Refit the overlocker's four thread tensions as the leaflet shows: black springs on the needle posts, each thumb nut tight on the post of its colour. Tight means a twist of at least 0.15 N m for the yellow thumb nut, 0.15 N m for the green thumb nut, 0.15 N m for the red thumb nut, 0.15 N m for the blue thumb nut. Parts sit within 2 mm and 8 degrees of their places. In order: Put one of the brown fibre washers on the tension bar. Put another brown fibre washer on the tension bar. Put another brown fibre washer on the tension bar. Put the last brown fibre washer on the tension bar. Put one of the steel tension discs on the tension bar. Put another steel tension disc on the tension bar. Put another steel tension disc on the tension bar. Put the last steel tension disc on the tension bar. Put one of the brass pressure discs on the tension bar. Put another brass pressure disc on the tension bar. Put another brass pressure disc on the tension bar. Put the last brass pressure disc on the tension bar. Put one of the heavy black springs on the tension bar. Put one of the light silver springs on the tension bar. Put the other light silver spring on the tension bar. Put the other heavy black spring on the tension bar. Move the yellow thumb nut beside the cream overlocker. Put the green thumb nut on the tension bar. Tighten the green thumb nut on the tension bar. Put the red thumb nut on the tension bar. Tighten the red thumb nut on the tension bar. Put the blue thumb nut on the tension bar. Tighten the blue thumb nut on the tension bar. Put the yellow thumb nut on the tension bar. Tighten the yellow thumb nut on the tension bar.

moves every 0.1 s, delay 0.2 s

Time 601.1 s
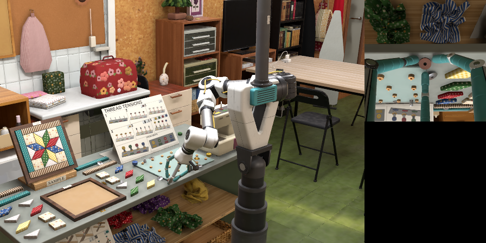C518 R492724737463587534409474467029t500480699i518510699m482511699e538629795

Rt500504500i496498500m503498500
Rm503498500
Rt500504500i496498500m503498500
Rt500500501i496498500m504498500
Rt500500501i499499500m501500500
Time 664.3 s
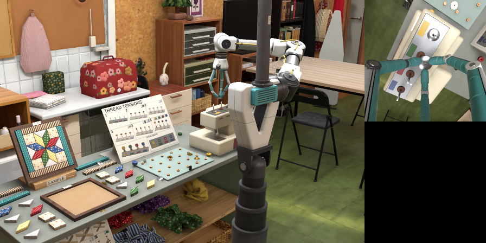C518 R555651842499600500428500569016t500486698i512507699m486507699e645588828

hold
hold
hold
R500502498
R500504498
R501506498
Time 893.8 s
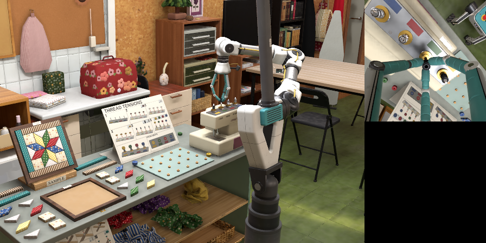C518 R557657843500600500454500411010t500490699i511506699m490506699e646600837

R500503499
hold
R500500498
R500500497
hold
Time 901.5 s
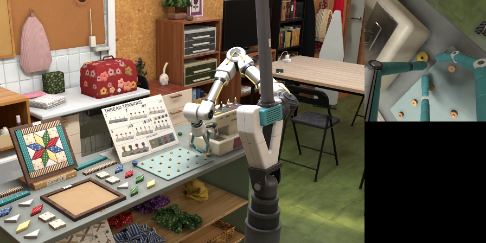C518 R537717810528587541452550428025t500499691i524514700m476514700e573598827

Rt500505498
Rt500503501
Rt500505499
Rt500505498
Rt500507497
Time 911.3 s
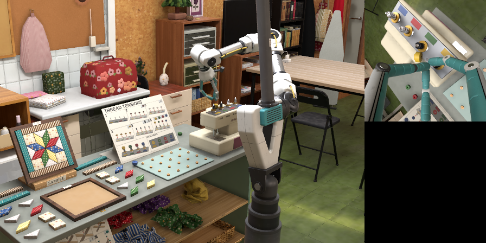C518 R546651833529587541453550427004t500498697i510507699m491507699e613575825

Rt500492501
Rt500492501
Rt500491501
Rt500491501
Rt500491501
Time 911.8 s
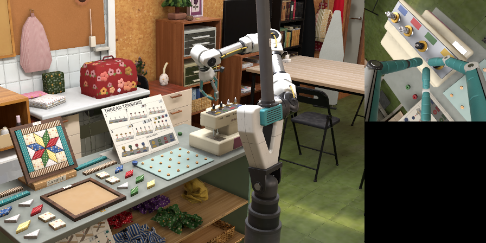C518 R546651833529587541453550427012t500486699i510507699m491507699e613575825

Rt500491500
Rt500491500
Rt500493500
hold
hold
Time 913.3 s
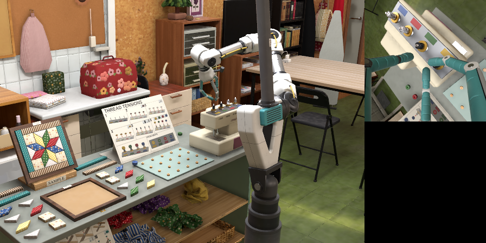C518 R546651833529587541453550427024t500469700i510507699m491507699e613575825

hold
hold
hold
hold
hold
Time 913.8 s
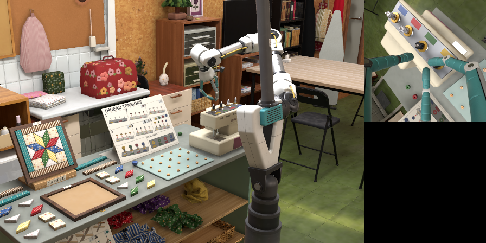C518 R546651833529587541453550427024t500469700i510507699m491507699e613575825

hold
hold
R497498505498500501500t500507500i511505501m488505501
R492498512496500503500t500506500i512506501m487505501
R486499523494500505500
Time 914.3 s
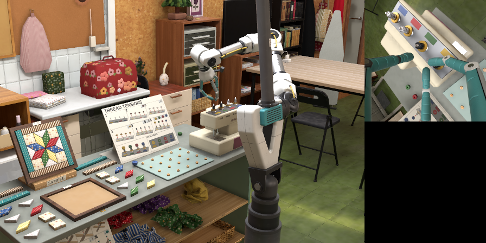C518 R546651833529587541453550427024t500469700i510507699m491507699e613575825

R481499533492500506500i504502500
R475499543489500508500e501520515
R471498550487500509500e498521515
R469499554486500510500e493523515
R468499556487500511500e487523514
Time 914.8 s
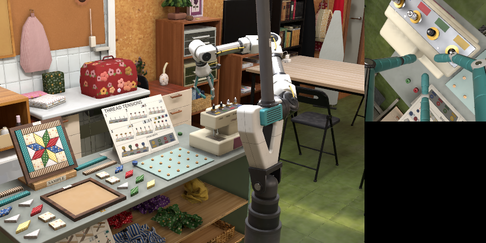C518 R537651846521594528449535422037t500475699i522513700m478512700e614581830

R467499556487500511500e481523512
R468499555487501511500e475522510
R471499550488500510500e472522508
R475500543490500509500e471520506
R480500534492500507500e474517502
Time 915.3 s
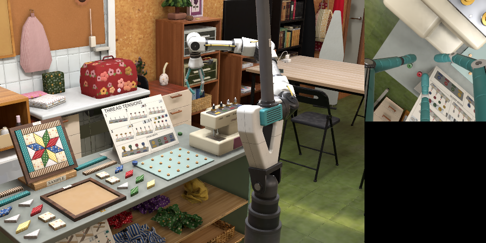C518 R524652866509599510445513417037t500475699i522513700m478512700e608588834

R485499525495500506500
R491498514497500503500
R496499505499500502500
R499498500
hold
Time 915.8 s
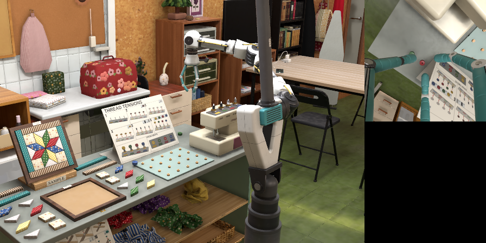C518 R517652878500600499445500417037t500475699i522513700m478512700e597594835

hold
hold
R497508501
R495519504
R490534509
R487546513e482522505
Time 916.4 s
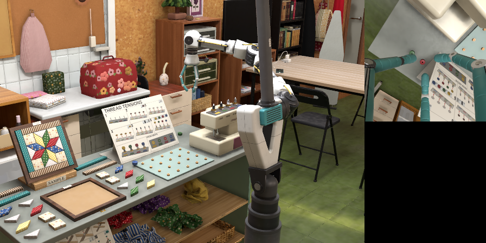C518 R517653878500600500445500417037t500475699i522513700m478512700e597594836

R485553515
R484557516
R483560517
R483560517
R483561517501500500500e468538498
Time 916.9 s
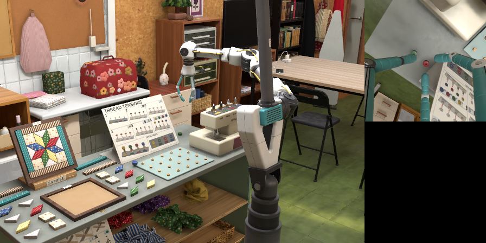C518 R511671884500600499445499417037t500475699i522513700m478512700e591603837

R484560516e464538495
R484560516
R485558514
R489551511
R493542507
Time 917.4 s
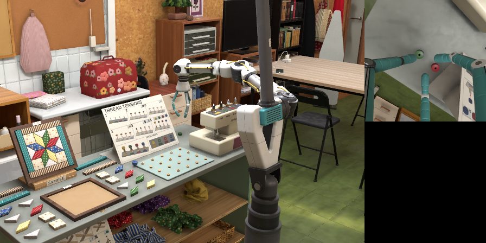C518 R504696892501600499445499417037t500475699i522513700m478512700e579618837

R497531502
R500523500
R500513498
hold
R501500497
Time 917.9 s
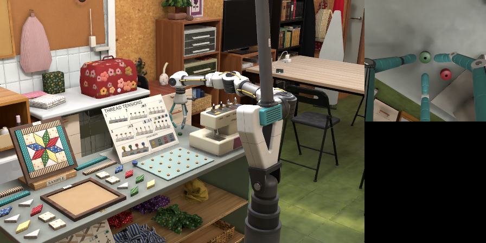C518 R501714895500600499445500417037t500475699i522513700m478512700e570631834

hold
hold
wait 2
R502498496
R503497496
R503497496
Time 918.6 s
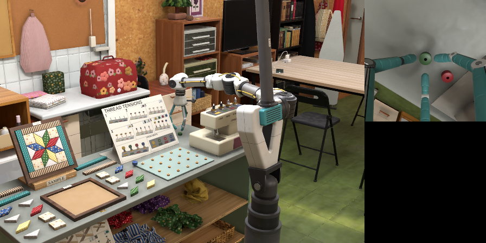C518 R501716896500600500445500417037t500475699i522513700m478512700e570632834

hold
hold
hold
R501506497
R500514498
R500520498
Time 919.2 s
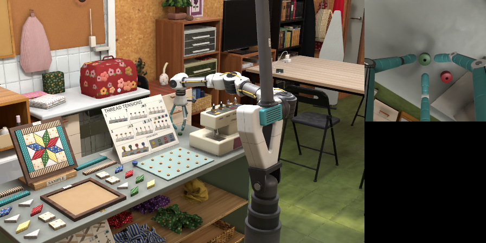C518 R501716895500600500445500417037t500475699i522513700m478512700e571631835

R500520498e488515493
R501516497
R501511497
hold
hold
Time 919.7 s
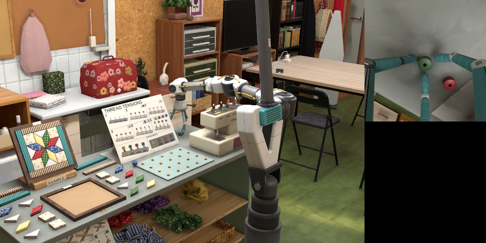C518 R501724895500600500445500417037t500475699i522513700m478512700e569635834

hold
hold
Rt500505500i495497500m505497500
hold
Rt500505500i495497500m505497500
Rt500505500i495497500m505497500
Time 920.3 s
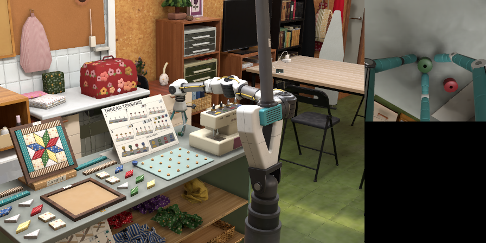C518 R501725895500600500445500417035t500476700i521512700m479512700e569636833

Rt500505500i495497500m505497500
Rt500501500i499499500m502499500
Rt500505498i493495497m508496497
Rt500510496i486492494m514492494
Rt500514495i481489492m518490492
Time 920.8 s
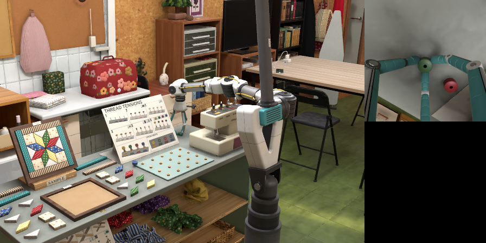C518 R501725895500600500445500417024t500481700i516509700m484509701e569636833

Ri482490493
hold
Rm517490493
hold
hold
R502494497
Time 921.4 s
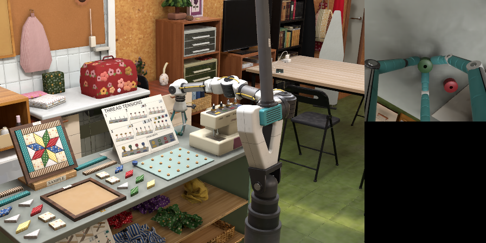C518 R501725895500600500445500417021t500483699i514509699m486508699e569636833

R502489497
R502481497
R504473495500498500500
R509462490500491500500
R516453483500484500500e538465516
R524448476500479500500e550460518
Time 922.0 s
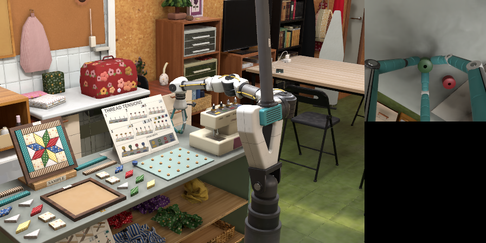C518 R501719895500600500446500416021t500483699i514509699m486508699e572631836

R529446471500477500500e553461516
R531447469500475500500e552465512
R531447469499475500500e547470508
R531447469499475500500e544473505
R531447469499475499500e540476502
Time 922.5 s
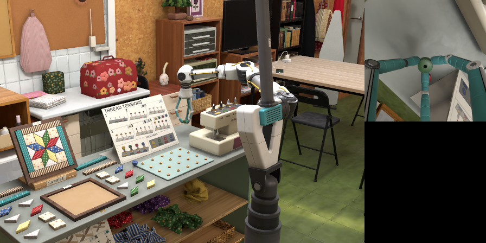C518 R511698886500600501473501404021t500483699i514509699m486508699e595614842

R531447469499475499500e538478500
R531447469499475499500e537482499
R531448468499475500500e536483498
R532450468499475500500e536485497
R534451466499475500500e536486496
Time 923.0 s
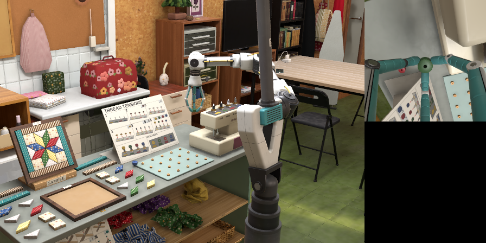C518 R524677873500600500509500400021t500483699i514509699m486508699e613604842

R536454464500475499500e538489495
R538458462500475499500e538492495
R539462461500475499500e538496495
R541468459499475499500e539499495
R542473458499476499500e539503495
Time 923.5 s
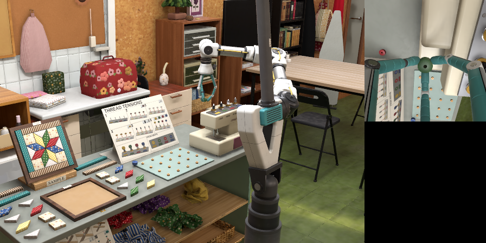C518 R538659860499600501543501410021t500483699i514509699m486508699e629599840

R539481462499479499500e536505495
R533489468499483499500
R523498477499488499500
R513504485499492499500
R506505491
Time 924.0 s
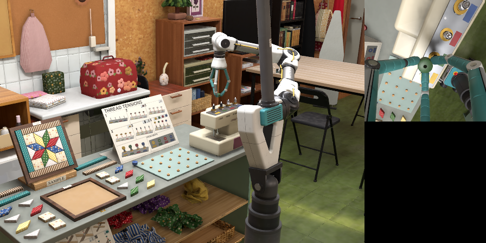C518 R554650845500600500568500427021t500483699i514509699m486508699e643601838

hold
hold
hold
hold
hold
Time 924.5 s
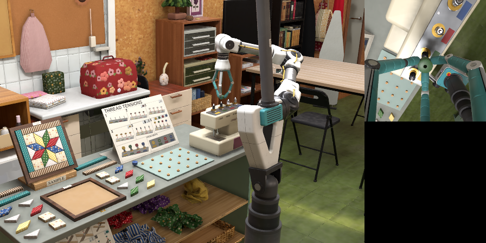C518 R556652842500600499572499431021t500483699i514509699m486508699e645602838

R500499499
R499499500i483489493
hold
R499499500
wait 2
R500502498
R500506498
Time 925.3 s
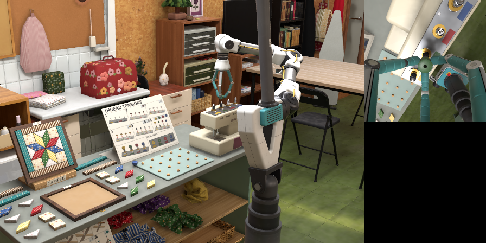C518 R556652843500600499572499431021t500483699i515509699m486508699e644602838

R501508499
R501507499
R501506499
R500505498
R500505498
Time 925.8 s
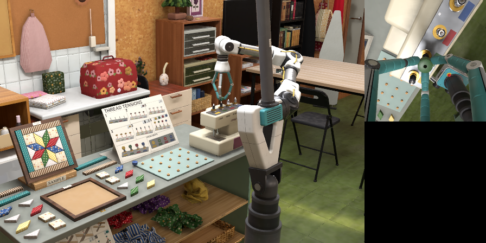C518 R556655843500600499572499431021t500483699i515509699m486508699e645603839

R500505498
R500504498
R500504498
hold
hold
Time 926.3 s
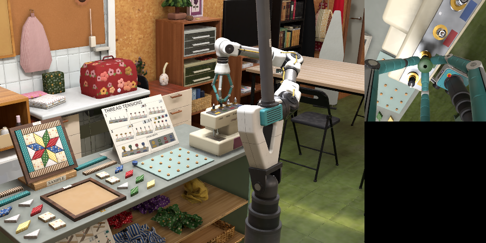C518 R556657843501600500572499431021t500483699i515509699m486508699e645604839

hold
R500501499500521500500e503499499
R500501499500543500500
R500501499501561500500e504495497
R500501499501567500500
